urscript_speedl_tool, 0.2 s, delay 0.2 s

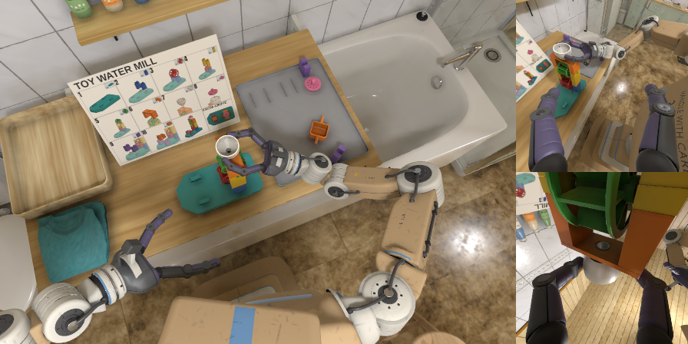R -71 769 324, -95 -29 13, -14 1 -99, 51, tips 0 -34 146, 0 34 146. L -137 665 89, 67 52 53, 70 -21 -68, 126, tips 0 75 146, 0 -74 147. Base. Camera 1880, 0 95 32, 100 0 0

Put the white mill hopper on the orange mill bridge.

speedl(in_tool([0.005, 0.001, -0.002, 0.00, 0.00, 0.00]), a=5) # right
rq_move(161) # right
set_thumb([0.000, -0.099, 0.025]) # right
set_index([0.000, 0.144, 0.039]) # right
speedl(in_tool([0.000, 0.000, 0.000, 0.00, 0.00, 0.00]), a=5) # left
rq_move(0) # left
set_thumb([0.000, 0.000, 0.000]) # left
set_index([0.000, 0.000, 0.000]) # left
set_base([0.000, 0.000, 0.00])
